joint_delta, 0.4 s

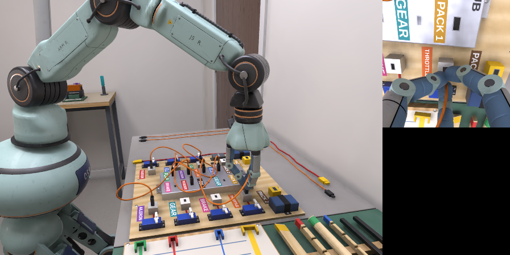R joints 32 45 71 5 57 -9, 509 -332 57, 1 0 -100, 90 -43 1, 3, tips 0 -7 147, 12 0 146, -10 4 149. Torso joints 270. Base. Camera 302 -831 367, 15 94 -31, 98 -17 -4

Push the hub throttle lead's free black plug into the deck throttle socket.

R500489500499513502503t500492503i496503500m509497493 B500500500
